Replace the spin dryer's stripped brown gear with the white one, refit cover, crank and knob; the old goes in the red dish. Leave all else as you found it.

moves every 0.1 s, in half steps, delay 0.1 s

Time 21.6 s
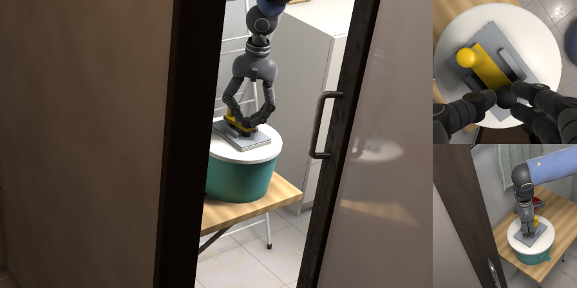C530 R541718659500600500600500500017t500478676i515517677m485518677e577594756

R503494497501404502500
R503494497501406502500e506480487
R505496496500406500500
R506496498500404500500
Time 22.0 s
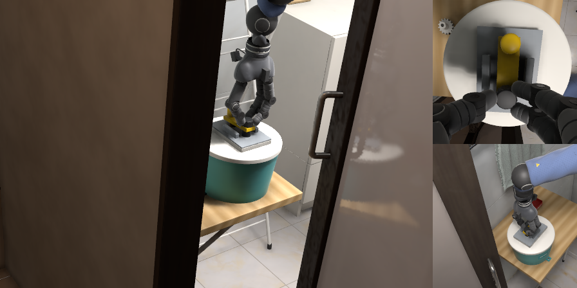C530 R541718659500600500575500567017t500479676i515518677m485519677e579588753

R504496499501404502500e509478484
R504496499501404502500
R506496498500406500500t500510497i500493498m500493498
R504496500500406500500e509478484
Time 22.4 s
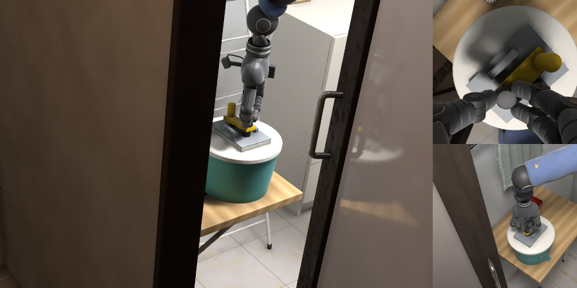C530 R541718659499600500511500599017t500479676i515518677m485519677e581583750

R504496500500402500500
R504496500501402502500
R503496501501402502500e511476477
R503496501503400501500
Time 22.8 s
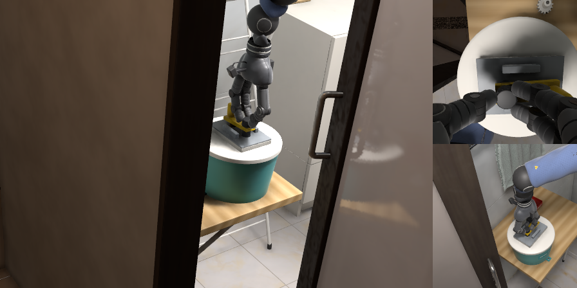C530 R542718659499600499441500580016t500479676i515518677m485519677e584577747

R503496501502426499500
R502496499500468500500
hold
hold
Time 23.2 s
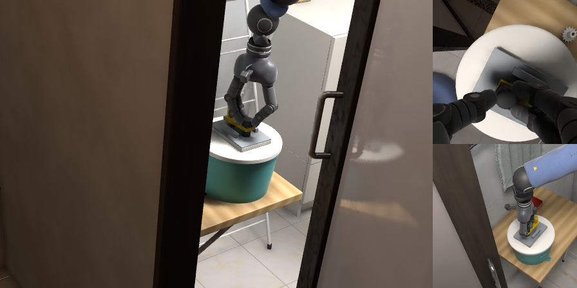C530 R542718659500600500412500548016t500479676i515517678m485519677e586572743

R502496499500504500500t500507497i500495498m500495498e493512505
R503496501500510500500t500502499i500499499m500499499e488524513
R503496501500516500500t500499500i500501500m500501500e482534521
R502494499500522500500t500498500i500503500m500502500e477544525
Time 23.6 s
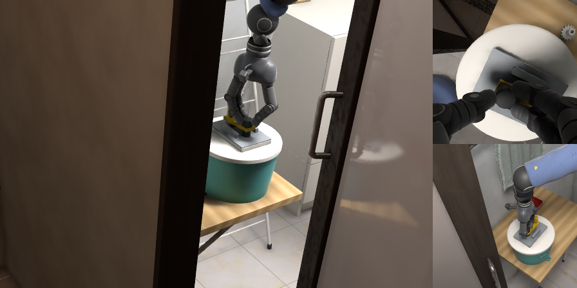C530 R542718659500600499415500552018t500478676i515518677m485519677e585574745

R502492499500536500500t500497500i500504500m500503500e474558533
R504492499500552500500m500503500e472566534
R502492499500572500500i500504500m500503500e477554525
R501490497500588500500e486534514
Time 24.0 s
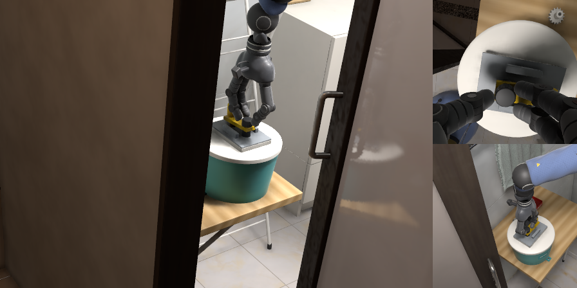C530 R542717659500600499436500577024t500475676i515522677m485522678e580585752

R503492497500594500500m500502500e489526506
R503494497500594500500
R502496499500594500500
R502498499500594500500
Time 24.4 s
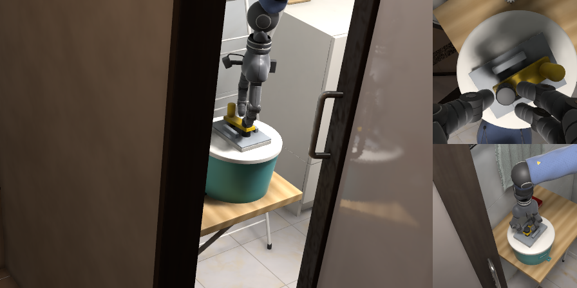C530 R542716659500600500502500600027t500475676i515524678m485524678e578591755

R502498499500594500500t500499500e491524505
R502498499500590500500e494514502
R504496499500586500500e498504501
R504496499500588500500
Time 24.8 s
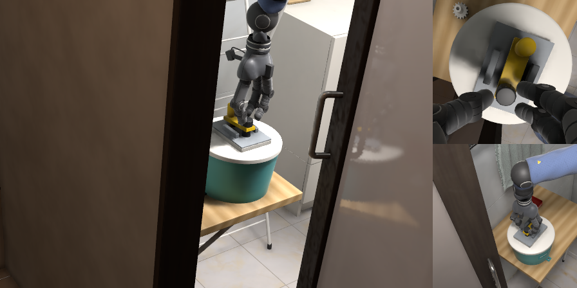C530 R541716659500600500567500575027t500474676i515524678m485524678e577595756

R502496499500592500500e494520507
R503498501500594500500
R503498501500594500500
R502498499498594501500e493524509
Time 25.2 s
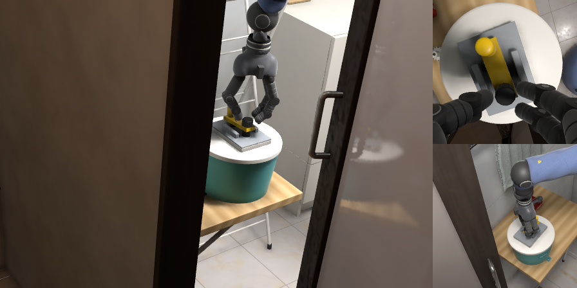C530 R542716659500600500599500513028t500474676i515524678m485524678e576598758

R504498499498594501500
R506496498500594500500e493522503
R504496500500596500500
R502496499500596500500e495518504
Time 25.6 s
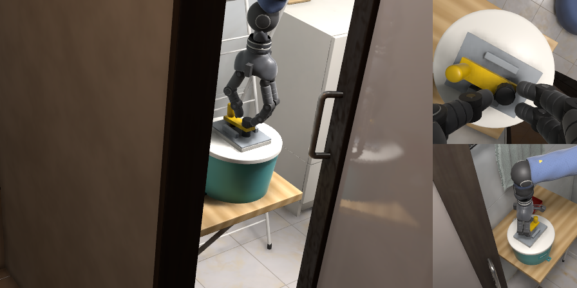C530 R542716659499600500583500444028t500474676i515524678m485524678e575603759

R503500501499596498500
R504496499500594500500
R504498499500594500500e495518504
R504498499498594501500
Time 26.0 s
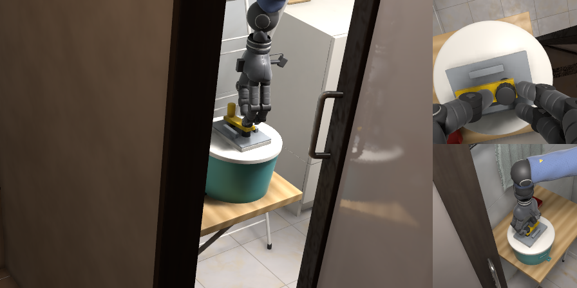C530 R541716659499600500525500403028t500474676i515524678m485524678e573607760

R504496500500596500500e495518504
R504498499500594500500
R503500497500590500500e495520504
R504504499500588500500e501494497
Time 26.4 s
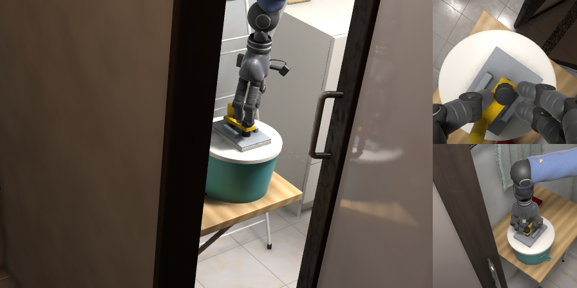C530 R542716659499600500454500411028t500474676i515524678m485524678e573610761

R504504499498586501500e504486499
R504504499498586501500
R504504499500560500500
R502500499500524500500
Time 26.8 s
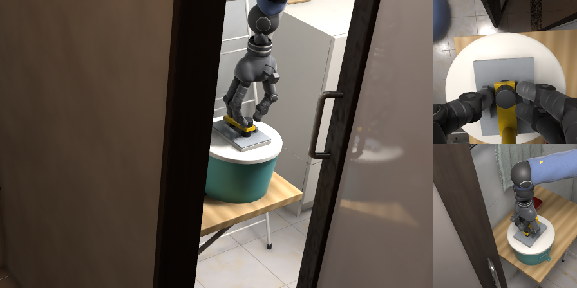C530 R542718659499600500410499456028t500474676i515524678m485524678e573609760

hold
hold
R504496499500500500500
hold
R502498499500498500500t500504500i500496500m500496500e501498502
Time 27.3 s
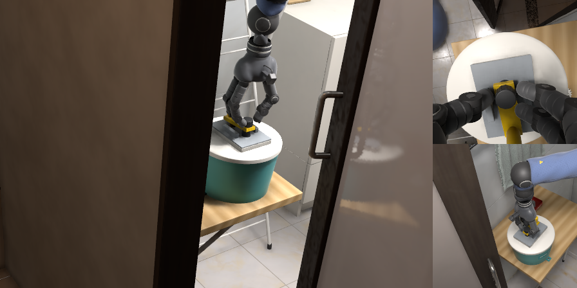C530 R542718659500600500408500461028t500474676i515524678m485524678e572610760

R502498499500494500500e503486497
R504496499500490500500t500504500e503486497
R504496499500484500500t500499500i500496500m500496500e502494499
R502496499500476500500m500496500
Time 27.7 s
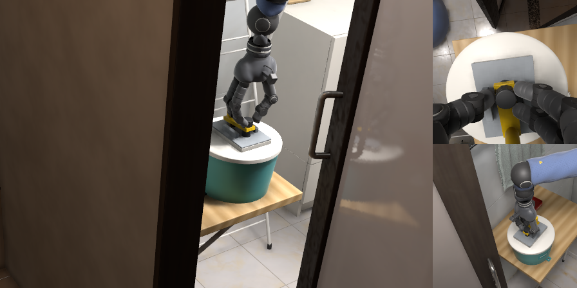C530 R542718659500600500410500456021t500477677i515520678m485521678e573608760

R502496499500462500500t500503499i500499500m500499500
R502496499501446502500t500508498i500498499m500498499
R504498499501426502500t500509498i500497499m500497499e502488495
R502498499500412500500t500509497i500496498m500496498
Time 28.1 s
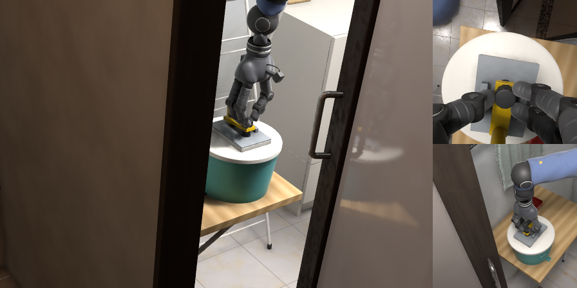C530 R542718659499600500431499428019t500477676i515518677m485519677e574607760

R502496499500406500500t500509497i500495498m500495498e504484494
R500496500501404502500t500510497i500494498m500494498
R501496497501404502500t500510496
R501496497502404499500t500511496i500494498m500492497e503484490
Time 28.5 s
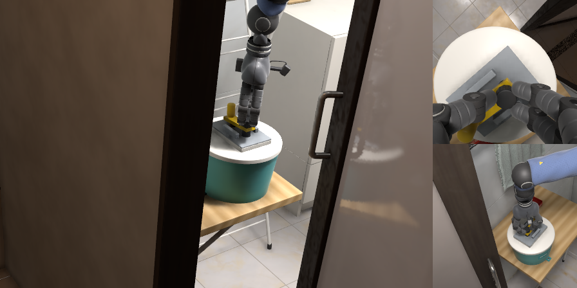C530 R542718660499600500496499400017t500479676i515518677m485519677e575602759

R501496497502404499500
R501496497501406502500e505480492
R501496497501406502500
R503496497500404500500
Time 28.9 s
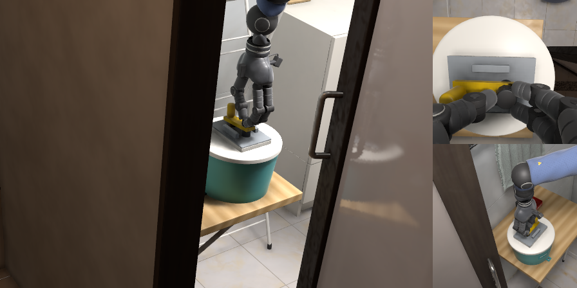C530 R541718660500600500564500423016t500479676i515517677m485518677e576598757

R503496497500404500500e505484492
R503496497500406500500
R503496497500406500500e507478489
R503496497501404502500
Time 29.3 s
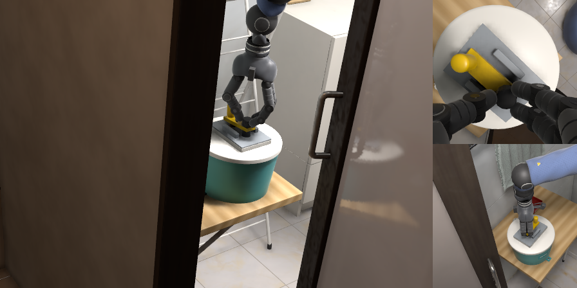C530 R541718659500600500599500485016t500479676i515517677m485518677e577593755

R505496496501404502500
R504496499500404500500e507482489
R504496499500404500500
R506496498501406502500
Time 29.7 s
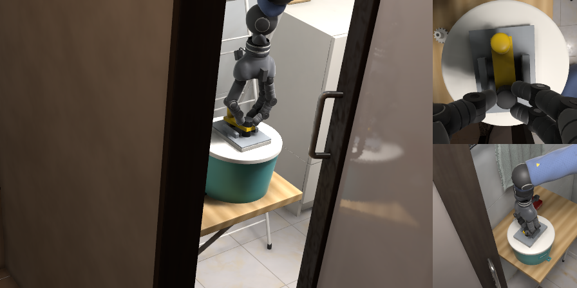C530 R541718659500600500583500555016t500479676i515517677m485518677e579588753

R506496498501406502500e507478485
R504496499502404499500
R504496500502404499500
R504496500500406500500e510480486
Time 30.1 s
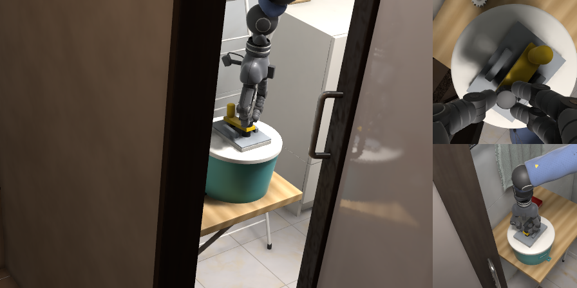C530 R541718659500600500525500597016t500479676i515518677m485518677e581582749

R504496500500404500500
R504496500501402502500
R504496500501402502500e511476477
R503496501502402499500
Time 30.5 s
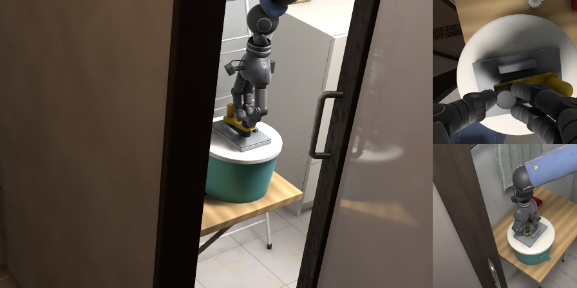C530 R542718659499600499453500588016t500479676i515517677m485518677e584576746

R503496501502406499500
R503496501501434502500
R503496501500474500500
R501496502500494500500
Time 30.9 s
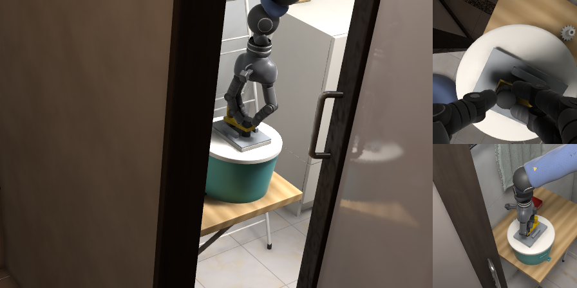C530 R542718659500600500413500549016t500479676i515518677m485518677e587571742

hold
R504496499500500500500
hold
hold
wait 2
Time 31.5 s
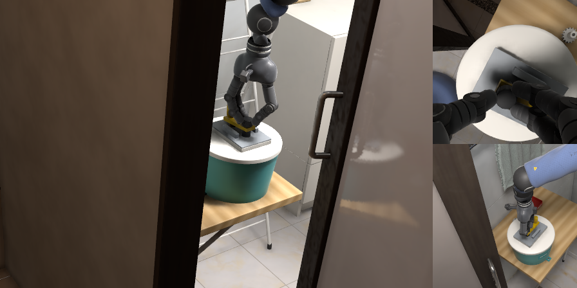C530 R542718659500600500412500548016t500479676i515518677m485518677e587571742

R502496499501504502500t500505498i500497499m500496499e491514505
R501496502501510502500t500499500i500499500m500499500e488522513
R501496502500516500500t500498500i500502500m500501500
R502494499500524500500t500498500i500503500m500503500
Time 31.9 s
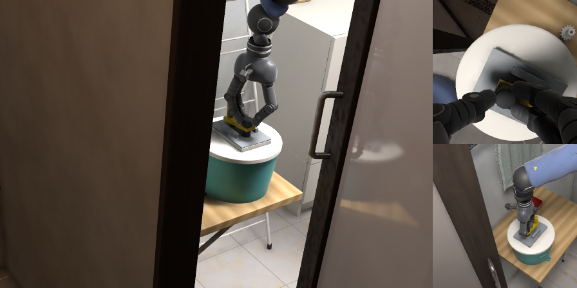C530 R542718659500600500415500552018t500477676i515518677m485519677e586573744

R504492499500536500500t500499500i500503500
R503492497500550500500
R502490499500572500500i500502500m500502500
R502490499500592500500t500499500i500503500m500502500e488524515
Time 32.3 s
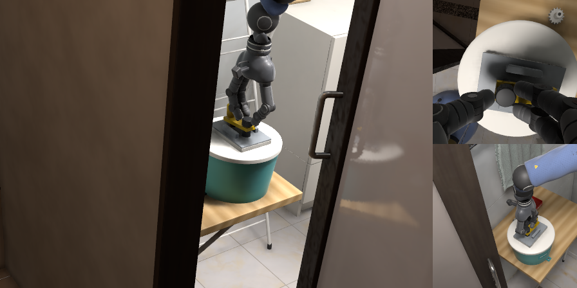C530 R542717659500600500436500577023t500476676i515521677m485521677e585575746

R502492499498596501500i500503501m500502501e488526515
R503494497500596500500t500499500m500502501e486530514
R504498499500596500500t500499500
R502498499500594500500i500501500
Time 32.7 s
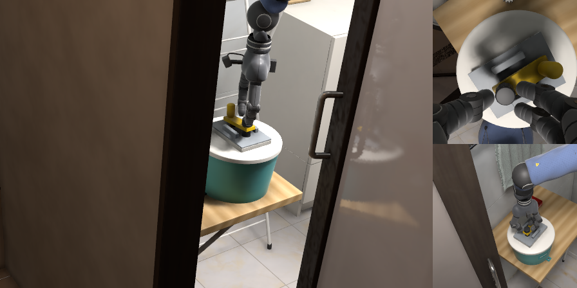C530 R542716659500600500505500600026t500475676i515524678m485524678e583580750

R502498499500594500500e487528511
R502496499500596500500
R504496499500596500500e489526511
R504498499500594500500
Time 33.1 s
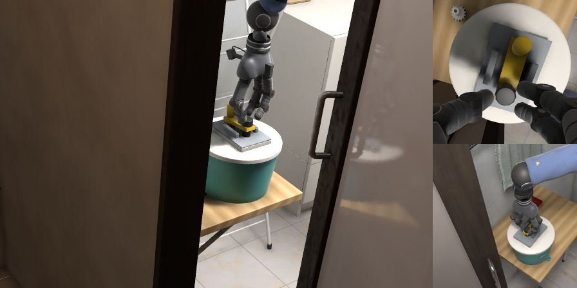C530 R541715659500600500570500571027t500474676i515524678m485524678e580586753

R502498499498594501500
R502498499498594501500e491526510
R502498499500594500500
R504494499500596500500
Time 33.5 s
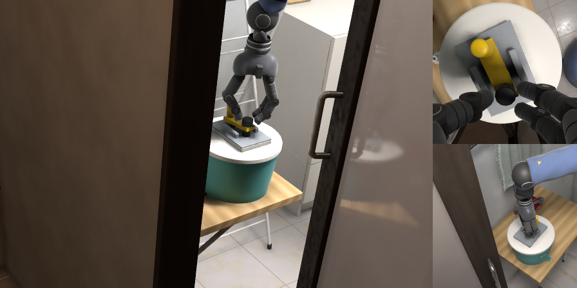C530 R541716659500600499600501507027t500474676i515524678m485524678e578591756

R504496499500596500500e490526508
R503498501500594500500
R502498499500594500500e492522507
R504498500499596498500
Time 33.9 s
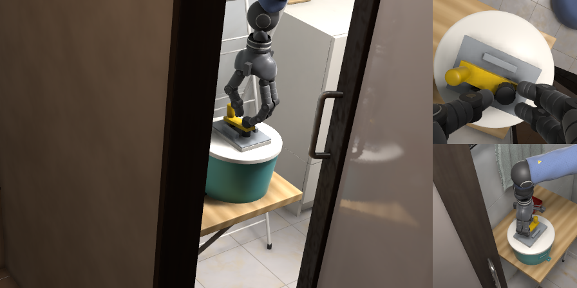C530 R541716659499600500579500438027t500474676i515524678m485524678e576596757

R504496499500596500500e494522507
R504496499500594500500
R504498499498594501500e494522507
R504498499498594501500
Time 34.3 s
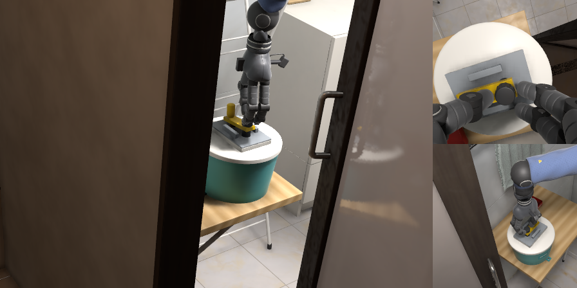C530 R542716659500600500517500402027t500474676i515524678m485524678e575601758

R504498500500594500500
R504500499500596500500e493522503
R504502499500596500500
R504502499500594500500e494520502
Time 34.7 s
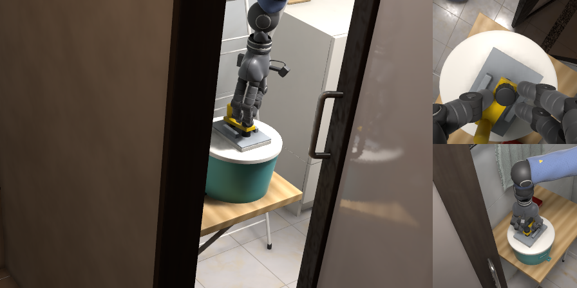C530 R542716659499600500447500415027t500474676i515524678m485524678e574605760

R504508499497594499500
R503504497498574501500
R502500499500534500500
R504498499500508500500
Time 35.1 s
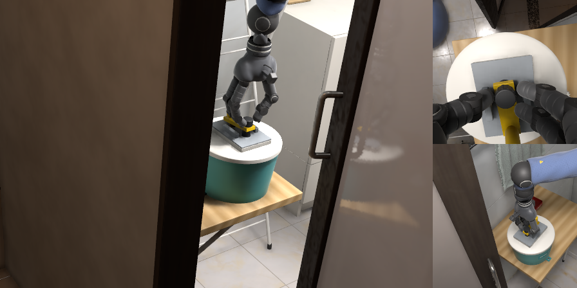C530 R542718659500600500408499460027t500474676i515524678m485524678e573609760

hold
hold
hold
R502496499500496500500t500504500i500496500m500496500e502488495
R502496499500492500500i500495500m500495500e504480494
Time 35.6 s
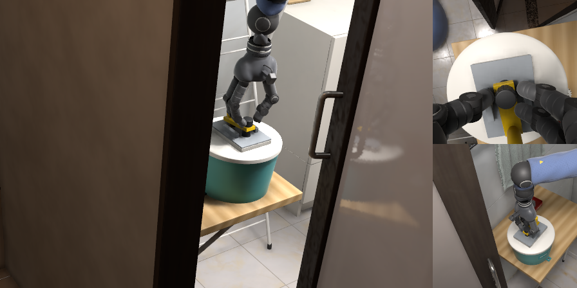C530 R542718659500600500408500461027t500474676i515524678m485524678e573610761

R504496499500484500500t500504500m500495500e503488497
R504496499500476500500t500499500i500495500m500496500
R502498499501464502500t500503499i500499499m500498499
R502498499501450502500t500507497i500496498m500495498
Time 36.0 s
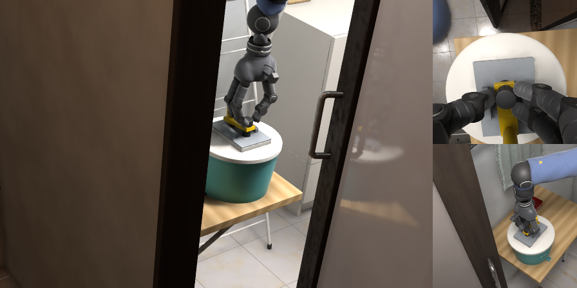C530 R542718659500600500413500450020t500477677i515520678m485520678e574606760

R502496499500430500500t500513496i500494497m500493497e502490495
R502496499500412500500
R502496499501406502500i500494498e504482494
R502496499501406502500
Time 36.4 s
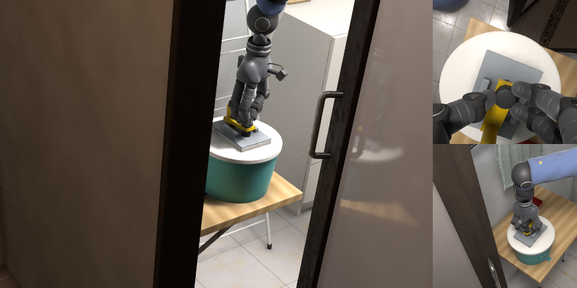C530 R542718659500600499450499414017t500478676i515518677m485518677e574604759

R501496497502406499500i500494498m500493497
R501496497502404499500e503484490
R501496497500404500500m500493498
R503496497501404502500e504486494
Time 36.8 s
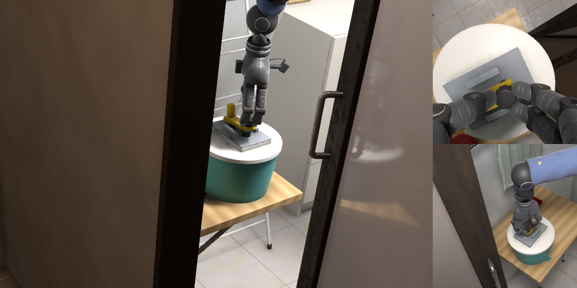C530 R542718660500600500520500402017t500479676i515518677m485518677e575599758

R501496497501406502500e505482492
R503496497500406500500
R503496497500404500500e505482490
R503496497501404502500
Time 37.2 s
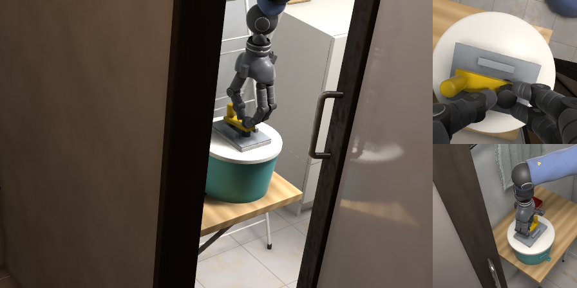C530 R541718659500600500580500440017t500478676i515518677m485518677e577595756

R503496497501406502500
R503496497502406499500e507478485
R503496497502404499500
R504496499501404502500
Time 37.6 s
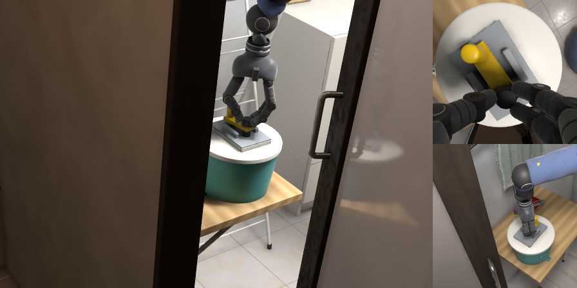C530 R541718659500600500600500509017t500479676i515518677m485518678e579589753

R504496499500404500500e507480491
R504496499500406500500
R504496499501406502500e509478484
R504496499501404502500
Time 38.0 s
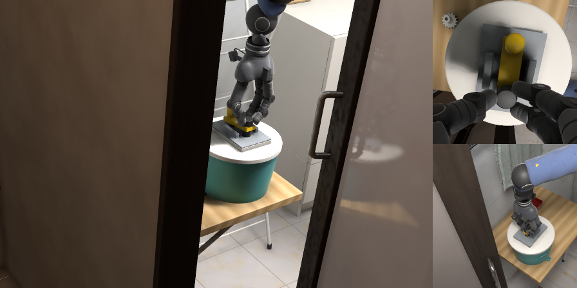C530 R541718659500600500568500573016t500479676i515518677m485518678e581584751

R504496500500404500500
R504496500500402500500e510476481
R504496500501400502500
R504494500501402502500
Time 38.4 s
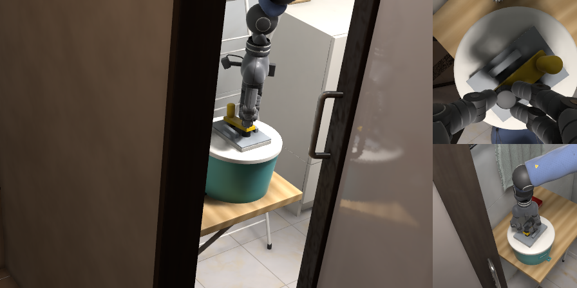C530 R542718659500600499501501600016t500479676i515518677m485518678e583578747

R504494500502402499500e511476477
R503494501502402499500
R502492499501404502500
R502492499501430502500e504494492
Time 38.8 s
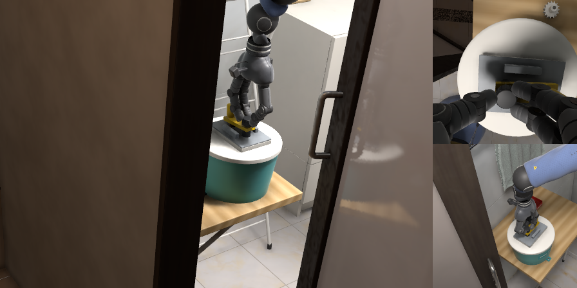C530 R542717659500600500432500573016t500479676i515518677m485518678e586571743

R503496501500470500500e497504499
R503498501500494500500
Rt500509497i500496499m500494498
Rt500508497m500495498
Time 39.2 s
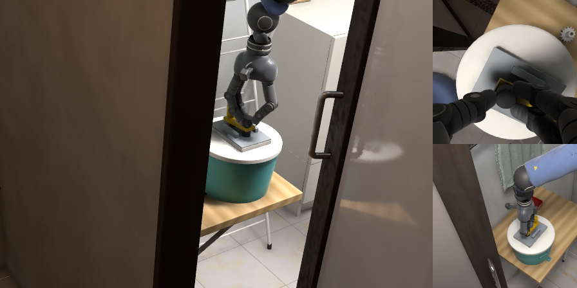C530 R542717659500600500412500548016t500479676i515518677m485518678e588570742

R502488499t500509497i500495499m500493498e493514509
R502474499t500508497i500496499m500494498e489520523
R487464494500510500500t500507497m500495498e484530525
R466458483500522500500i500496499e475544514
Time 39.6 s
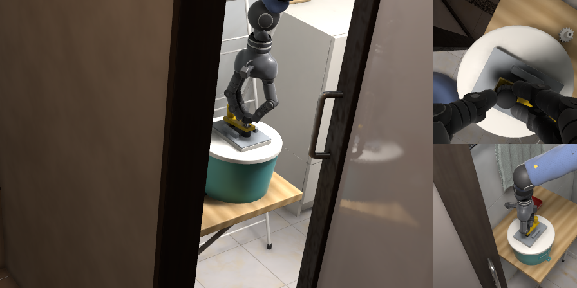C530 R542714659499600500412500548017t500479676i515518677m485519678e587571745

R439470474500532500500m500494498e461568498
R417492467500538500500t500508497i500495498m500493497e451584478
R422530469500538500500t500509497i500493498m500492497e456578461
R449566476500534500500t500510497m500491497
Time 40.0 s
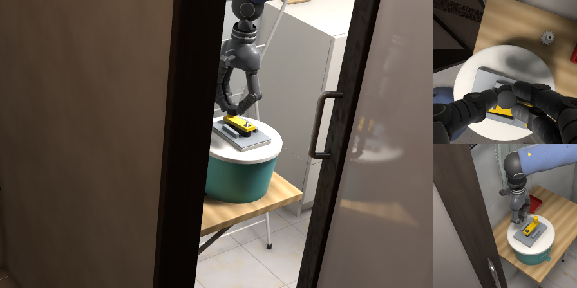C530 R529709654500600499425500566017t500479676i515519678m485519678e580584745

R475576486501526502500e466574478
R494568496501516502500e470576499
R501552502499508503500e478558504
R502534499t500506498i500496499m500494498e487534500
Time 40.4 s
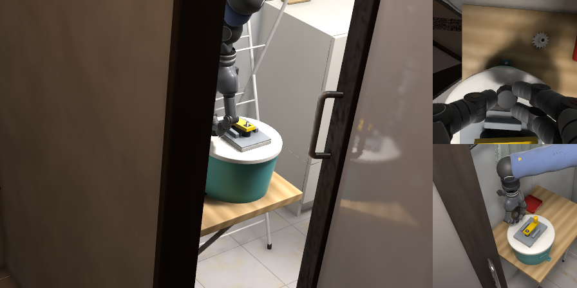C530 R521724651501600500440500580016t500480676i515519678m485519678e573599740

R503518497e492522495
Ri500496498
R504498499
hold
